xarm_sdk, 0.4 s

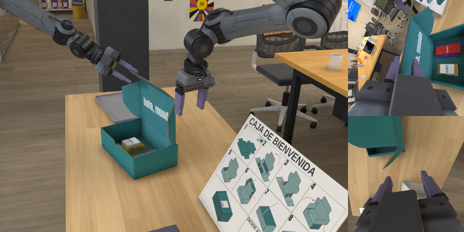R 218 -183 245, 7 12 -99, 88 -47 0, 76. L 311 85 276, 17 -88 -44, -54 29 -79, 32. Base. Camera -766 -605 706, 82 40 -42, 44 -90 2
right.set_servo_cartesian([218.0, -182.7, 245.3, 179.8, -8.2, 62.1])
right.set_gripper_position(683)
left.set_servo_cartesian([311.4, 84.9, 276.1, -119.0, -25.3, -156.0])
left.set_gripper_position(290)
base.move(0.0, 0.0, 0.0)

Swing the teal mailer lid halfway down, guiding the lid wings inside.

right.set_servo_cartesian([218.2, -183.0, 245.5, 179.8, -8.2, 62.1])
left.set_servo_cartesian([310.5, 92.3, 280.8, -119.0, -25.8, -156.0])
left.set_gripper_position(322)
base.move(0.0, -0.1, 0.0)
